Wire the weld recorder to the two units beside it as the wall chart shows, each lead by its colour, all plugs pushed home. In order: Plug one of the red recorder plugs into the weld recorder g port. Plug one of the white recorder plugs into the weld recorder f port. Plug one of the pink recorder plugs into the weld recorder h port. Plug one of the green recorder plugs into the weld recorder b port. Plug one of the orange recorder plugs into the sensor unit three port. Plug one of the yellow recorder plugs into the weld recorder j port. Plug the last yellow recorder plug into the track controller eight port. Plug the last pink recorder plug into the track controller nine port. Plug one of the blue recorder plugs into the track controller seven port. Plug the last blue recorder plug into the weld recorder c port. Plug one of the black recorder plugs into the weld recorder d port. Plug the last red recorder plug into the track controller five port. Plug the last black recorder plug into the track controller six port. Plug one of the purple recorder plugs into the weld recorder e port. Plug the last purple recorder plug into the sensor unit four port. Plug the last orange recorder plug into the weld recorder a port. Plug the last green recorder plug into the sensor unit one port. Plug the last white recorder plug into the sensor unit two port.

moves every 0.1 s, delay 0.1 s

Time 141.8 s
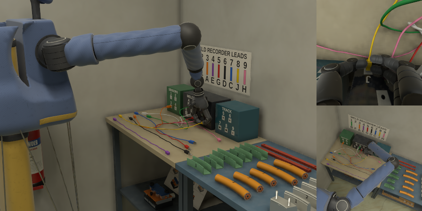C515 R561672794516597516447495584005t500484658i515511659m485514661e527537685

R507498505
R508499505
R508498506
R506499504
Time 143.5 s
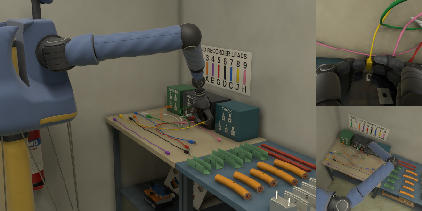C515 R562672794516597516447495584024t500476659i515522660m485523660e527538686

R478478489t500501500m500499500e499489485
R476470488e497483482
R473456490e496477481
R468450495500499501500e495474485
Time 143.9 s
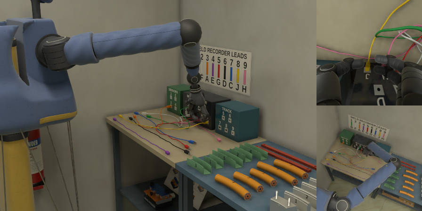C515 R555665790517597516447495584024t500476659i515522660m485522660e526532679

R458456508499492501500e495475497
R448472521498485500500e496481515
R444486533498481500500e498489528
R444494537499480500500e498493535
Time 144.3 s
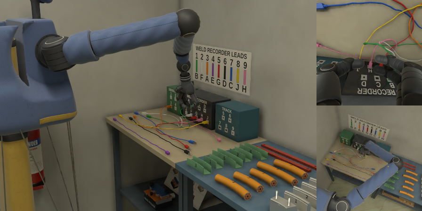C515 R538648792515597518438495578023t500476659i515522660m485522660e524522678

R443498538499479500500e498497538
R444498537499479500500e497498539
R444500537499480500500e496499541
R444502538500480500500e494500544
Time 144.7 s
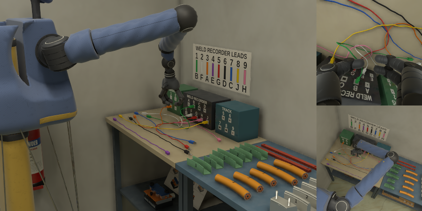C515 R516647808510598519418497557023t500477659i515522660m485522660e523518694

R444504537500480500500e493502544
R444505537500480500500e491503546
R445507537500480499500
R445509537500480499500
